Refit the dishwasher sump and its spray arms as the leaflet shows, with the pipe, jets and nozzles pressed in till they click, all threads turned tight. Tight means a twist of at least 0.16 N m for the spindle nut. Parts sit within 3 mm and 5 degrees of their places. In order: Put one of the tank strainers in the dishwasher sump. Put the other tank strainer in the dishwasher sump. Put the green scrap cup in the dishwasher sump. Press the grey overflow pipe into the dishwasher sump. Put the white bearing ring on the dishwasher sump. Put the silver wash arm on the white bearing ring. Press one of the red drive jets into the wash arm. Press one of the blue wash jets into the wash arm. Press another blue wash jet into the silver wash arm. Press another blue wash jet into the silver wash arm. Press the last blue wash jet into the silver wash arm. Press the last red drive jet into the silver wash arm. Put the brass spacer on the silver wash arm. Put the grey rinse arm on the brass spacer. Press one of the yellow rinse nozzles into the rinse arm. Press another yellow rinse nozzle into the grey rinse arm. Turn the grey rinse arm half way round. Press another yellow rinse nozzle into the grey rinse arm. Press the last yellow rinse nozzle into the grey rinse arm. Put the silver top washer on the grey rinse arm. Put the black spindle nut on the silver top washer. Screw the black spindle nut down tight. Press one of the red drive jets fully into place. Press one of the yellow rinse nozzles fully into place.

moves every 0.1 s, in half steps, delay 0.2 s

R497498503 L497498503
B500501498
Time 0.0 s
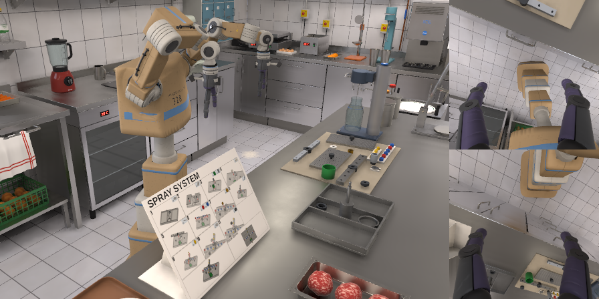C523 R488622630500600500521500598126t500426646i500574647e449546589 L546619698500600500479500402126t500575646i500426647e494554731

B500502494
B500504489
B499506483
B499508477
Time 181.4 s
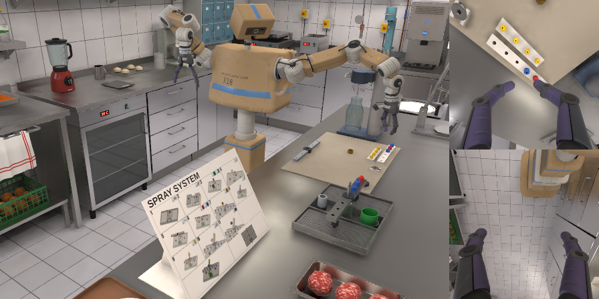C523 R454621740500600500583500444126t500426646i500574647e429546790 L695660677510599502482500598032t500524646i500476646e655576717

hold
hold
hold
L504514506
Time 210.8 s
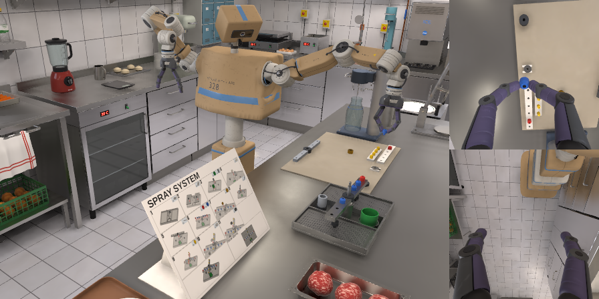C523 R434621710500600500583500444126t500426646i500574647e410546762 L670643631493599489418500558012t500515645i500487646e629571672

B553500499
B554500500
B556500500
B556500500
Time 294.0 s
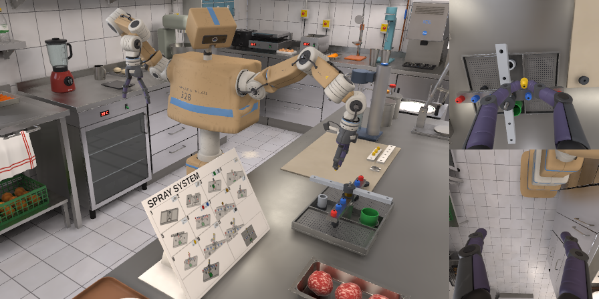C523 R403622666500600500583500444126t500426646i500574647e381546719 L601650558490599507558500582008t500513645i500488646e582568607

B517500500
B511500500
hold
hold
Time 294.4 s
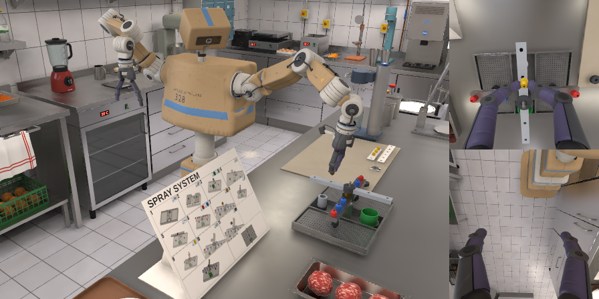C523 R398622658500600500583500444126t500426646i500574647e375546710 L596650550490599507558500582008t500513645i500488646e576568598

hold
L498508504
L498518504497500501500
L498514506
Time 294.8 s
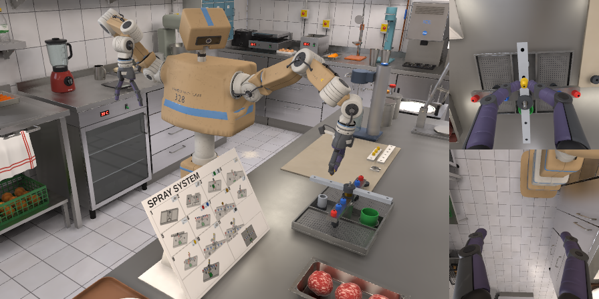C523 R398621658500600500583500444126t500426646i500574647e374546709 L596650550490599507558500582008t500513645i500488646e575568597

L500502504
hold
hold
hold
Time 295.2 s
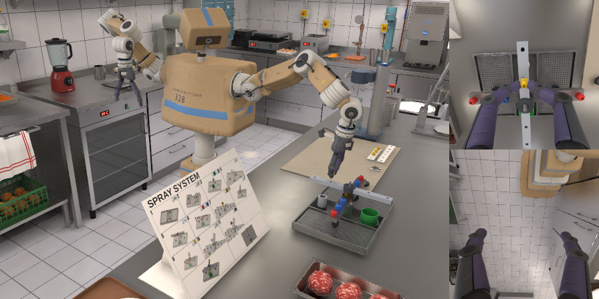C523 R398621658500600500583500444126t500426646i500574647e374546709 L596653550489599506558501582008t500513645i500488646e577570598

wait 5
L497496503
hold
hold
hold
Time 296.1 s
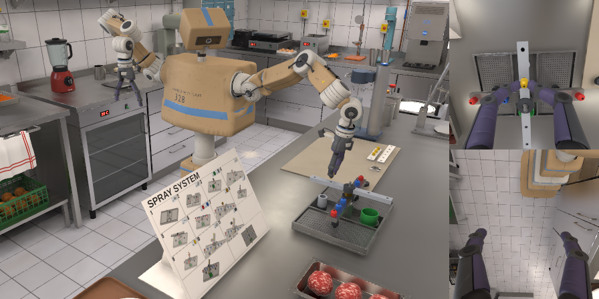C523 R398621658500600500583500444126t500426646i500574647e374546709 L596653550489599506558501582008t500513645i500488646e577570598

L498504504502500501500t500476487i500536477
L499512502504498502500t500475487i500537476
L499514502
L499510502t500475486
L498508504
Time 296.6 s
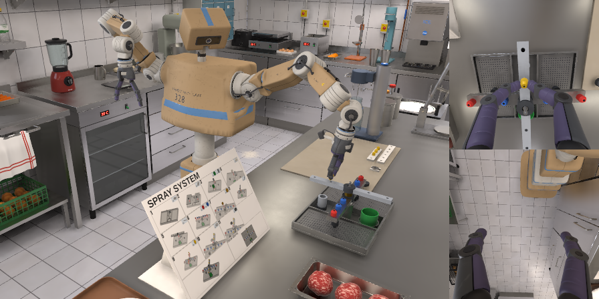C523 R398621658500600500583500444126t500426646i500574647e374546709 L596655550489599508557500582008t500513645i500488646e576571596

L498506504
L500504504
L501500503
L504500502
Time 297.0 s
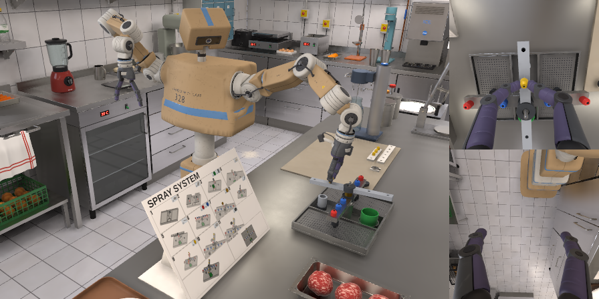C523 R398621658500600500583500444126t500426646i500574647e374546709 L596657550489599508557500582008t500512645i500488646e577572596

hold
L504498502
L504498502498500499500
L498500504492500488500
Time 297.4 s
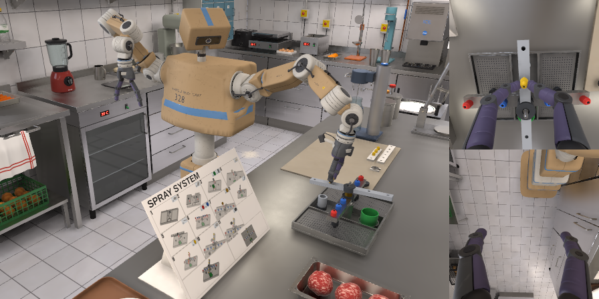C523 R398622658500600500583500444126t500426646i500574647e374546709 L596657549488599508557500582008t500512645i500488646e577573595

L492498509484500476500
L489496511479502472500
L491498511478502469500
L492498509478500469500
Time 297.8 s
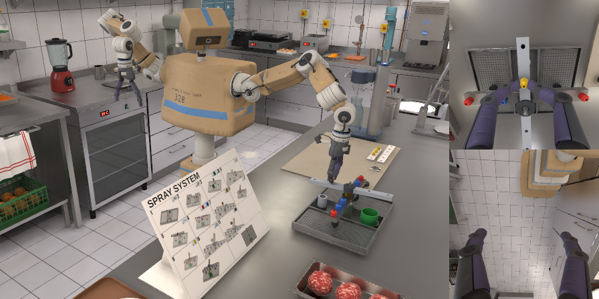C523 R398622658500600500583500444126t500426646i500574647e374546709 L596657549499600500557500582008t500512645i500488646e580570600

L490500509479500472500
L493500506487500484500
L497500503496500494500
hold
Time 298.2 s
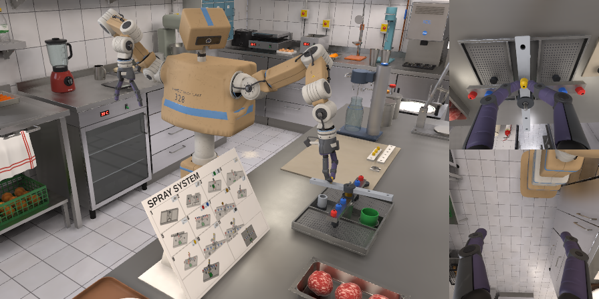C523 R398622658500600500583500444126t500426646i500574647e375546709 L595657550519597486558501582008t500512645i500488646e586567610

hold
hold
L503500503502500512500
L506500502504500521500
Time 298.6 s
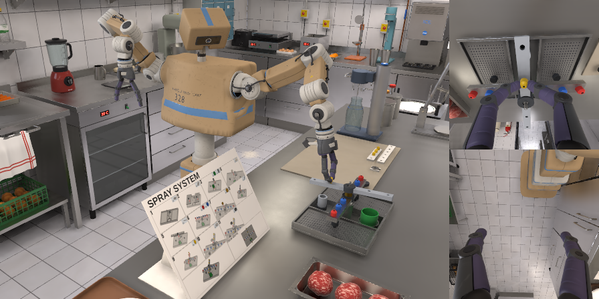C523 R398622658500600500583500444126t500426646i500574647e375546709 L595657550521597485558500582008t500512645i500488646e586567610

L506504502504500515500
L503508503
L500512504501500503500
L500514504
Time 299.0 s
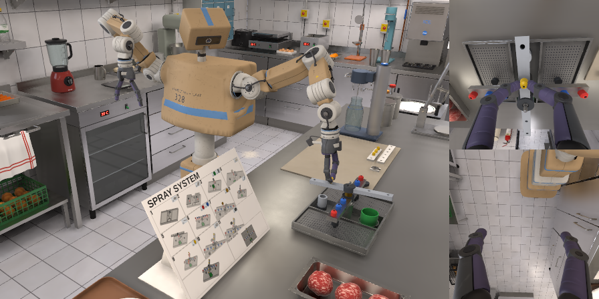C523 R398621658500600500583500444126t500426646i500574647e375546709 L595658550512598487557504582008t500512645i500488646e587568611

L501516503
L501518503t500477488
hold
Lt500475487
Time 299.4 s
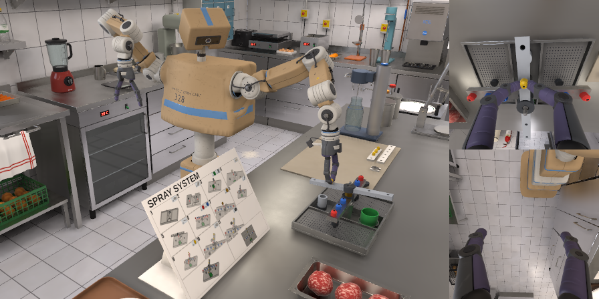C523 R398622658500600500583500444126t500426646i500574647e375546709 L595659550511599487557505582007t500512644i500488646e588569610

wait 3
L500502504
L500494504
L501492503508500508500
L501490503515500515500
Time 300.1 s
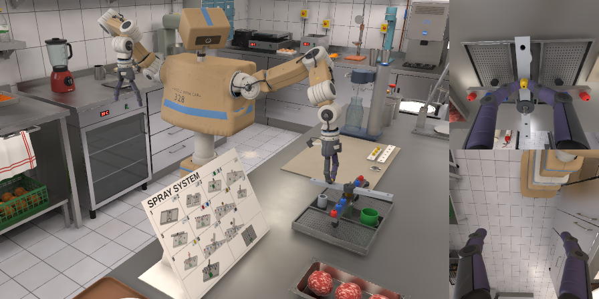C523 R398622658500600500583500444126t500426646i500574647e375546709 L595659550511599487557505582008t500512645i500488646e588569611

L498492504512498512500
hold
hold
hold
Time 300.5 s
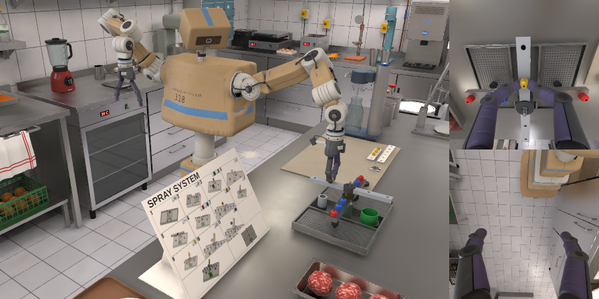C523 R398621657500600500583500444126t500426646i500574647e374546709 L596658550504600495556502583008t500512645i500488646e585570607

hold
L498496504t500487494i500521490
Lt500501500i500501500
Lt500502500i500498500
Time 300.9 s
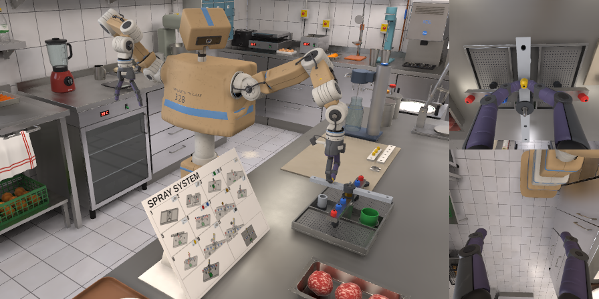C523 R398621658500600500583500444126t500426646i500574647e374546709 L596658550504600495556502583008t500513645i500488646e585570607

Lt500504500i500496500
Lt500507500i500492500
Lt500508501i500491500
Lt500504501i500494500
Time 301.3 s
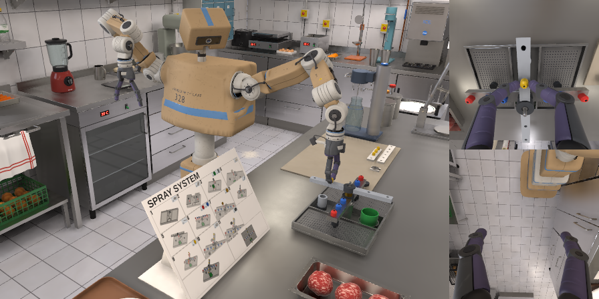C523 R398621658500600500583500444126t500426646i500574647e374546709 L595658550504600495556502583015t500516645i500485647e585570607

Li500498500
hold
hold
hold
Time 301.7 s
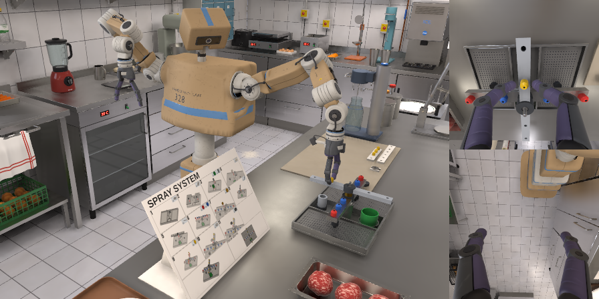C523 R398621658500600500583500444126t500426646i500574647e374546709 L595658550504600495556502583027t500522646i500478647e585570607

hold
L498486504
L498466504
L510458517502488501500
L527462540502468501500
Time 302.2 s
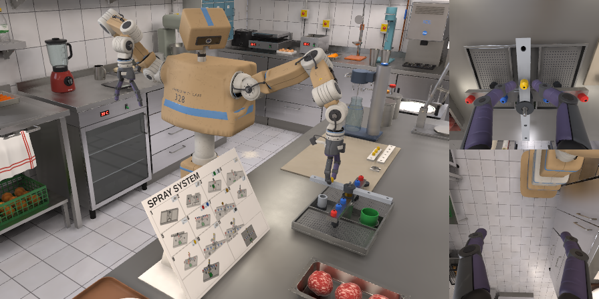C523 R398621658500600500583500444126t500426646i500574647e374546709 L595657550504600495556502583027t500522646i500479647e585569607

L541478561502450501500
L551496574503438499500
L556508578504432500500
L556512578505430498500e523506543
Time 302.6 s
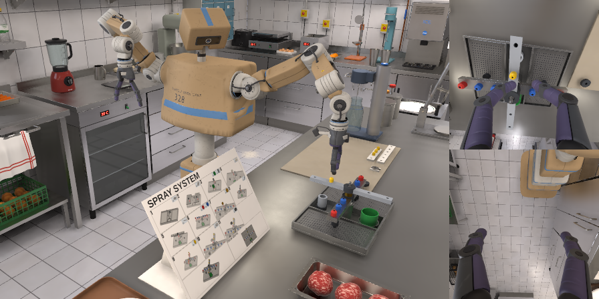C523 R398622658500600500583500444126t500426646i500574647e374546709 L600651557504600496538502592027t500522646i500479647e587567613

L555514580503430497500e515494541
L555514580502430496500e514496543
L557514581502430494500
L555522580502432494500
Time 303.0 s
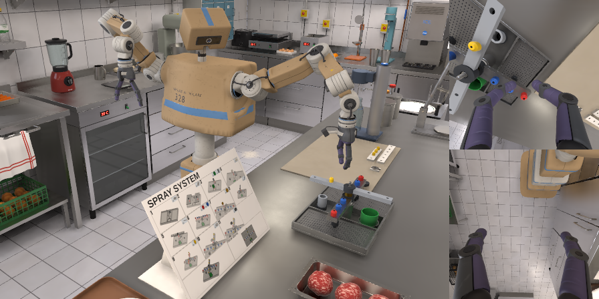C523 R398621658500600500583500444126t500426646i500574647e374546709 L612654573506600501489499599027t500522646i500479647e593567623

L548540571502440494500
L534564547502460496500
L519572528501476498500
L505556513501490498500
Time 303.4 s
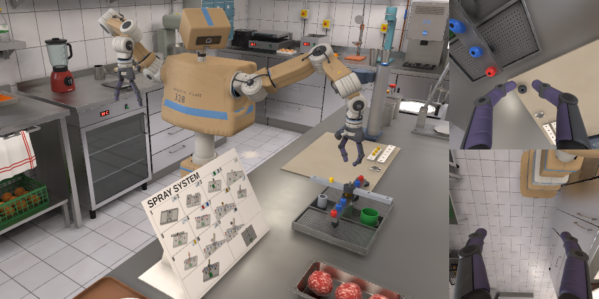C523 R398621658500600500583500444126t500426646i500574647e374546709 L624660589507600505444500583027t500522646i500479647e597570631

L499530506
L498510504
L498500504
hold
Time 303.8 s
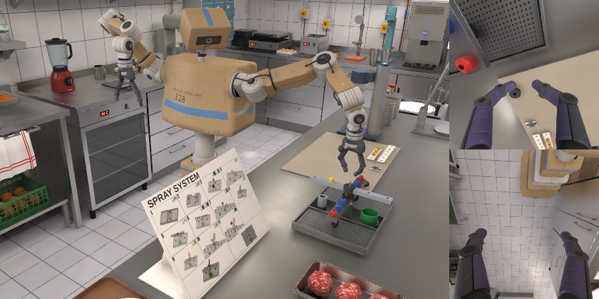C523 R398622657500600500583500444126t500426646i500574647e374546709 L627672592507599507435499576027t500522646i500479647e600577631

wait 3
L499496502
hold
hold
L499498502
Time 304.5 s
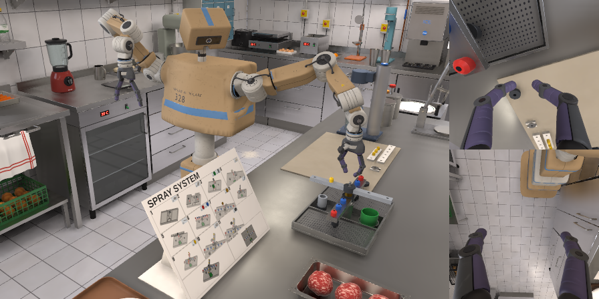C523 R398622658500600500583500444126t500426646i500574647e374546709 L627672592508599507435500576027t500522646i500479647e600577631

B495500500
B486500500
B474500500
B464500500
L503496508 B455500499
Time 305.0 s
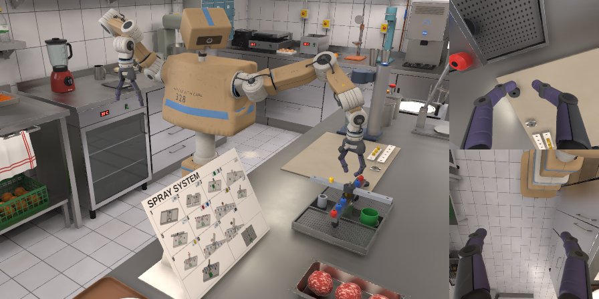C523 R400622660500600501583500444126t500426646i500574647e376546711 L628672594508599507435500576027t500522646i500479647e601577633

B446499499
B440499500
B435500500
B432500499
